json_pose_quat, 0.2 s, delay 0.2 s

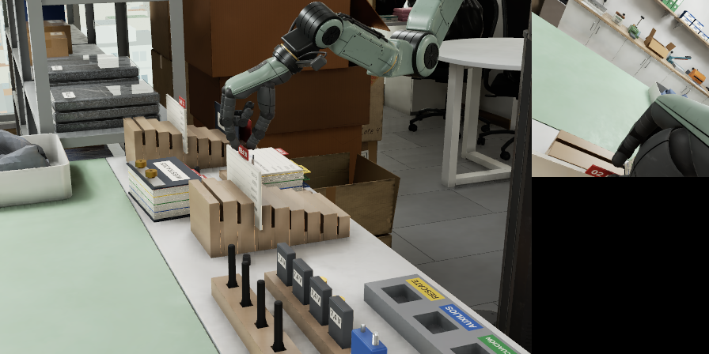R 554 564 202, 11 4 -99, 96 26 12, 2, tips 20 40 148, 22 72 150, 8 52 90, -13 49 80. Base. Camera 286 1945 583, 15 -94 -31, -99 -16 -1
{"arm": {"position": [0.554, 0.564, 0.202], "rotation": [0.033, 0.605, 0.794, 0.051], "gripper": 0.002, "thumb": [0.020, 0.040, 0.148], "index": [0.022, 0.072, 0.150], "middle": [0.008, 0.052, 0.090], "ring": [-0.013, 0.049, 0.080]}, "base": [0.000, 0.000, 0.000]}

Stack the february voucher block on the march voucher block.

{"arm": {"position": [0.554, 0.565, 0.163], "rotation": [0.031, 0.605, 0.794, 0.053], "index": [0.022, 0.071, 0.150], "ring": [-0.013, 0.049, 0.079]}}
